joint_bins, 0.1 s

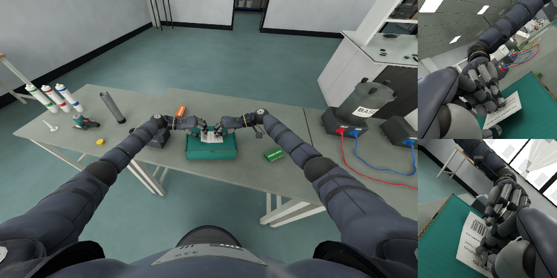R joints 49 24 -51 59 117 -67 -85, 582 -49 97, 0 51 -86, -2 86 51, 0, tips 13 50 121, 22 54 126, 4 54 125, -13 46 121, -28 49 110. L joints 46 23 -49 58 -52 66 88, 579 29 111, 1 -67 -74, -1 74 -67, 19, tips 15 -29 123, 21 -62 125, 4 -63 125, -12 -63 121, -28 -63 110. Torso joints 737. Base. Head 0 52. Camera 124 -1 642, 62 0 -78, 0 -100 0

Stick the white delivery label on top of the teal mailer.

128 128 128 128 128 128 128 0 128 128 128 128 128 128 128 128 128 128 128 128 128 128 128 128 130 129 129 129 129 128 60 128 128 128 128 128 128 128 128 128 128 128 128 128 128 128 128 128 128 128 128 128
